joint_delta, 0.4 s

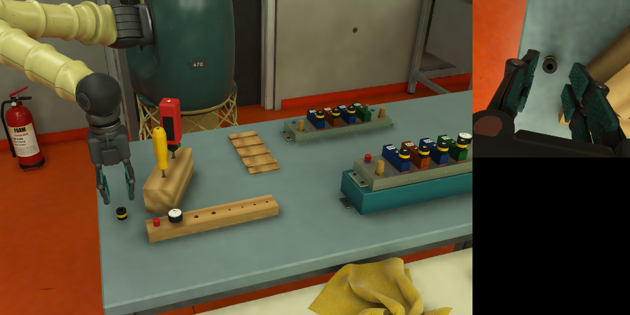R joints 119 50 57 96 107 78 -139, 781 -327 76, 0 0 -100, 3 100 0, 40. Torso joints 556. Base. Camera 1681 -320 677, -82 25 -52, 30 95 -2

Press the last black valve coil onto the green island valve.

R499501499501497497500500 B500500500
